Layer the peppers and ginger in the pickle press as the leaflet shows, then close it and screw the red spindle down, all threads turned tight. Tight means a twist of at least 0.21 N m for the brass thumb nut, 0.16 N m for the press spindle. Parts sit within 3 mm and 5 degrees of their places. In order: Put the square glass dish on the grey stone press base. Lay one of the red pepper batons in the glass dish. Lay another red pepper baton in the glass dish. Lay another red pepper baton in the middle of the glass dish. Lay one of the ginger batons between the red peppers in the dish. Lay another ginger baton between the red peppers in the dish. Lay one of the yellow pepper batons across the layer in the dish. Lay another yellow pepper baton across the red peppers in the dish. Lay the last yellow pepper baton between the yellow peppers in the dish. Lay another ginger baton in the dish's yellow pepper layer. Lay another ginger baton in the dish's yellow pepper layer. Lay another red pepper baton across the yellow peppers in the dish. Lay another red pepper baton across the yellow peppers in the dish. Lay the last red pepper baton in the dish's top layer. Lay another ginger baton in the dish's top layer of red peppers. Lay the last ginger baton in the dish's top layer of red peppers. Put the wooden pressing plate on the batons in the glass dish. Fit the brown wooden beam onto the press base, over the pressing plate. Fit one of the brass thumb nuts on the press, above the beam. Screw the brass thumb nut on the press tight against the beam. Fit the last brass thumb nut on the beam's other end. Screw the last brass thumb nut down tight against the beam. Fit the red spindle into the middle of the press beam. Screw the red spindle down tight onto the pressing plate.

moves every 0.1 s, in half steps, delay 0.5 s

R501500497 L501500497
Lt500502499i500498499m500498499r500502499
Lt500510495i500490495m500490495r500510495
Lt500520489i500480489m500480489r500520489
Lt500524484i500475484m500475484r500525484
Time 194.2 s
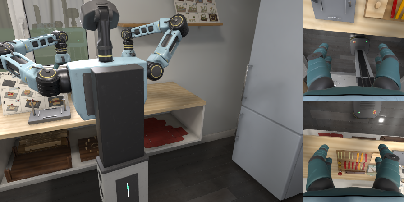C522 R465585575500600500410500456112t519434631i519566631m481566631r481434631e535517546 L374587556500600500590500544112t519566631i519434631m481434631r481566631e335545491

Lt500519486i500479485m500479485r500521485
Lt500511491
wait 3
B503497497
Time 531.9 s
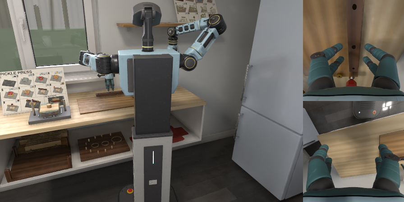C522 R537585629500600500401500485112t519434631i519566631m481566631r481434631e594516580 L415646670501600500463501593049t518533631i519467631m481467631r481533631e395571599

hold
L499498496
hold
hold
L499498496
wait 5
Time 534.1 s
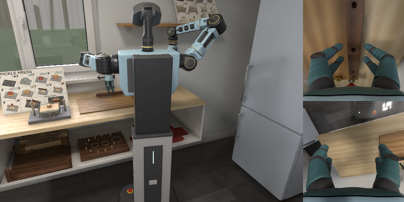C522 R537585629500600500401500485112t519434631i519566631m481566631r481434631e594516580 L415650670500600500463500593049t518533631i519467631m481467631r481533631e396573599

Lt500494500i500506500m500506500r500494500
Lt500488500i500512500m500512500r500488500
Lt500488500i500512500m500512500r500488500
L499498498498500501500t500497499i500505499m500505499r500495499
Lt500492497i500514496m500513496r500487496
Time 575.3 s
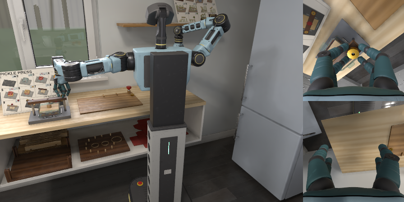C522 R550585654500600500403500477112t519434631i519566631m481566631r481434631e611516609 L353628587500600500593500464021t518519631i519482631m481481631r481519631e396572524

L502498499501342502500
L502498499500344500500e499506503
L502498499500344500500
L503498497500344500500
L503498497500344500500e503506497
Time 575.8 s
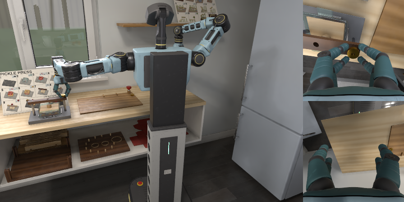C522 R550585654500600500403500477112t519434631i519566631m481566631r481434631e611516609 L353628587500600500573500568021t518519631i519482631m481482631r481519631e396573525

L503498497498344501500
L504498499500344500500e502510499
L502498499498342501500
L502498499500342500500
L502498499500342500500e502508499
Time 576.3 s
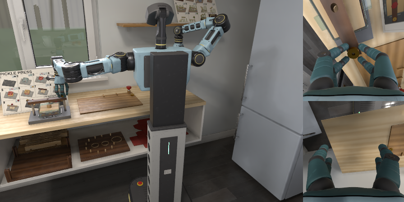C522 R550585654500600500403500477112t519434631i519566631m481566631r481434631e611516609 L353628587501600500490500599021t518519631i519482631m481482631r481519631e396573525

L504498499500344500500
L503498497500344500500
L503498497500344500500e499506503
L501498497500342500500
L502498499500342500500e499506503
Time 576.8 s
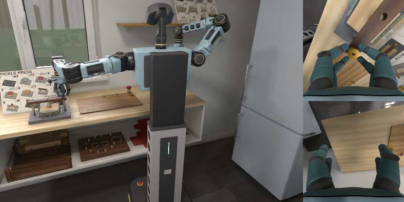C522 R550585654500600500403500477112t519434631i519566631m481566631r481434631e611516609 L353628587500600500406500534021t518519631i519482631m481482631r481519631e397574524

L502498499500342500500
L502498499500344500500e501510502
L504498499500344500500
L504498499500350500500
L503498497500388500500
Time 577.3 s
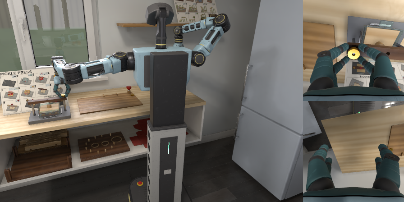C522 R550585654500600500403500477112t519434631i519566631m481566631r481434631e611516609 L353628587500600500422500437021t518519631i519482631m481482631r481519631e397575524

hold
hold
Lt500495500i500505500m500505500r500495500
L502498499500496500500
Li500505500m500505500r500495500
